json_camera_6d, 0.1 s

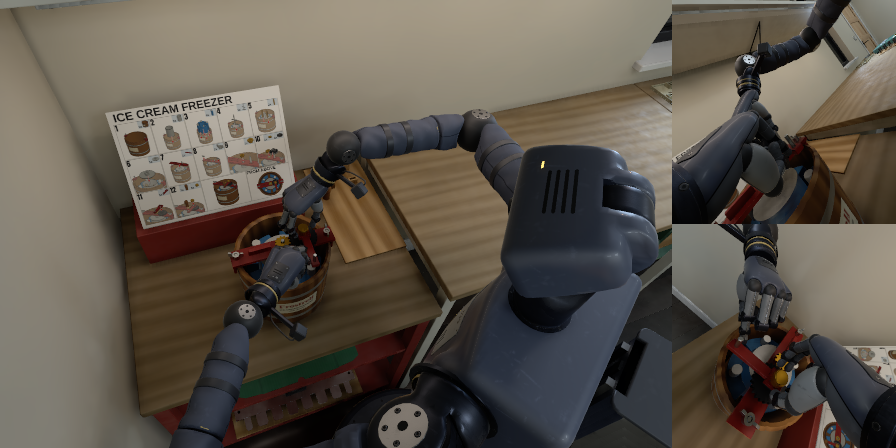R -78 8 1027, -6 62 78, -87 36 -35, 35, tips 14 22 124, 23 72 125, 7 72 125, -10 41 66, -21 39 60. L -68 90 981, 27 0 96, -38 92 10, 0, tips 21 -44 80, 17 -52 126, 6 -44 74, -10 -40 67, -22 -39 60. Base. Camera 1063, 6 -62 -78
{"right": {"position": [-0.078, 0.008, 1.027], "rotation": [0.496, 0.698, -0.517, -0.866, 0.359, -0.347], "gripper": 0.035, "thumb": [0.014, 0.022, 0.124], "index": [0.023, 0.072, 0.125], "middle": [0.007, 0.072, 0.125], "ring": [-0.010, 0.041, 0.066], "little": [-0.021, 0.039, 0.060]}, "left": {"position": [-0.068, 0.090, 0.981], "rotation": [0.886, 0.393, -0.248, -0.379, 0.920, 0.102], "gripper": 0.000, "thumb": [0.021, -0.044, 0.080], "index": [0.017, -0.052, 0.126], "middle": [0.006, -0.044, 0.074], "ring": [-0.010, -0.040, 0.067], "little": [-0.022, -0.039, 0.060]}, "base": [0.000, 0.000, 0.000]}

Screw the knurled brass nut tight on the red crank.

{"right": {"position": [-0.079, 0.008, 1.028], "rotation": [0.798, 0.500, -0.337, -0.600, 0.607, -0.522], "gripper": 0.035, "thumb": [0.014, 0.021, 0.124], "index": [0.023, 0.071, 0.125], "middle": [0.007, 0.072, 0.125], "ring": [-0.010, 0.040, 0.066], "little": [-0.021, 0.039, 0.060]}, "left": {"position": [-0.066, 0.091, 0.985], "rotation": [0.886, 0.391, -0.249, -0.379, 0.920, 0.097], "gripper": 0.000, "thumb": [0.022, -0.045, 0.081], "index": [0.016, -0.053, 0.126], "middle": [0.006, -0.043, 0.075], "ring": [-0.010, -0.040, 0.066], "little": [-0.022, -0.039, 0.061]}, "base": [0.000, 0.000, 0.000]}
